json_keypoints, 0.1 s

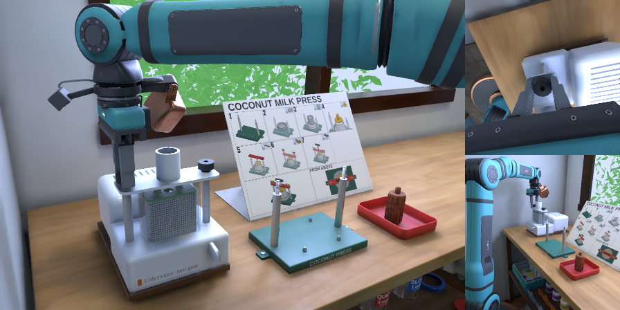R 542 422 1026, 0 0 -100, 100 2 0, 29. Camera -53 550 1265, 83 -46 -32, -48 -88 2
{"arm": {"points": [542.2, 421.5, 1146.3, 517.5, 421.2, 1026.3, 566.8, 422.0, 1026.3]}}

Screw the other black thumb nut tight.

{"arm": {"points": [541.2, 420.8, 1145.8, 532.9, 424.6, 1025.7, 551.3, 416.6, 1025.9]}}
